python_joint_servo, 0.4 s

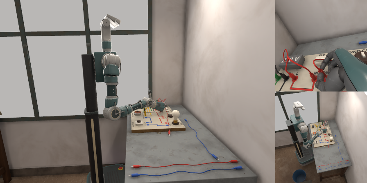R joints -8 13 -21 107 10 -33 65, 491 4 864, 32 75 -59, 92 -39 1, 1, tips 17 35 106, 19 58 108, 7 45 63, -10 43 55, -22 42 50. Torso joints 789. Base. Camera -75 -1246 1323, 27 94 -22, 96 -28 -2
arm.servo_j([-0.134, 0.224, -0.369, 1.871, 0.167, -0.572, 1.142])
arm.gripper.move(0.001)
arm.move_thumb(0.017, 0.035, 0.106)
arm.move_index(0.019, 0.058, 0.108)
arm.move_middle(0.007, 0.045, 0.063)
arm.move_ring(-0.010, 0.043, 0.055)
arm.move_little(-0.022, 0.042, 0.050)
torso.move(0.789)
base.move(0.000, 0.000, 0.000)

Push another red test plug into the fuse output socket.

arm.servo_j([-0.134, 0.201, -0.362, 1.837, 0.149, -0.549, 1.143])
arm.gripper.move(0.000)
arm.move_thumb(0.019, 0.045, 0.101)
arm.move_index(0.020, 0.049, 0.103)
arm.move_middle(0.007, 0.045, 0.062)
